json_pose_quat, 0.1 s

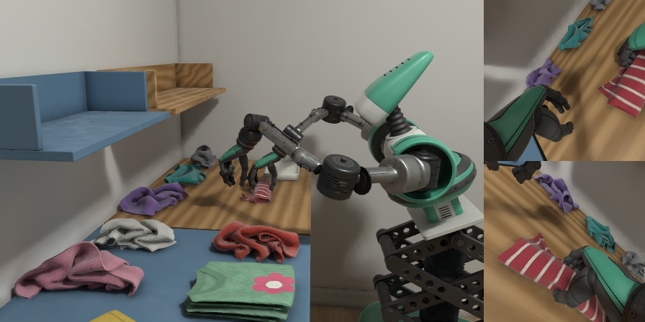R 608 -73 23, 0 1 -100, 100 5 0, 47, tips 15 15 124, 21 77 126, 4 77 125, -12 75 122, -28 74 109. L 672 135 99, -9 4 -100, -91 41 9, 24, tips 15 -27 124, 24 -66 125, 6 -67 125, -10 -40 66, -22 -39 60. Base. Camera 437 1544 511, 15 -96 -23, -99 -15 0
{"right": {"position": [0.608, -0.073, 0.023], "rotation": [0.001, -0.690, -0.724, -0.004], "gripper": 0.047, "thumb": [0.015, 0.015, 0.124], "index": [0.021, 0.077, 0.126], "middle": [0.004, 0.077, 0.125], "ring": [-0.012, 0.075, 0.122], "little": [-0.028, 0.074, 0.109]}, "left": {"position": [0.672, 0.135, 0.099], "rotation": [0.025, 0.541, -0.840, -0.041], "gripper": 0.024, "thumb": [0.015, -0.027, 0.124], "index": [0.024, -0.066, 0.125], "middle": [0.006, -0.067, 0.125], "ring": [-0.010, -0.040, 0.066], "little": [-0.022, -0.039, 0.060]}, "base": [0.000, 0.000, 0.000]}

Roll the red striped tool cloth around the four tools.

{"right": {"position": [0.607, -0.073, 0.026], "rotation": [0.001, -0.690, -0.724, -0.002], "gripper": 0.036, "thumb": [0.015, 0.022, 0.123], "index": [0.021, 0.073, 0.125], "middle": [0.004, 0.075, 0.124], "ring": [-0.012, 0.072, 0.122], "little": [-0.028, 0.073, 0.109]}, "left": {"thumb": [0.015, -0.028, 0.124], "index": [0.024, -0.067, 0.125], "little": [-0.021, -0.039, 0.060]}}
